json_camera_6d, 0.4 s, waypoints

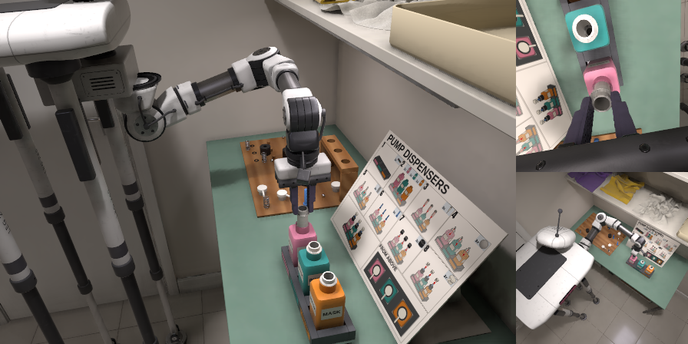R 100 79 864, 6 85 52, -98 14 -11, 24. Base. Camera 703, -6 -85 -52
{"arm": {"position": [0.100, 0.079, 0.864], "rotation": [0.162, 0.501, -0.850, -0.985, 0.138, -0.106], "gripper": 0.024}, "base": [0.000, 0.000, 0.000]}

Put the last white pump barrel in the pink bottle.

{"arm": {"position": [0.102, 0.105, 0.880], "rotation": [0.162, 0.500, -0.851, -0.985, 0.138, -0.106], "gripper": 0.016}, "base": [0.000, 0.000, 0.000]}
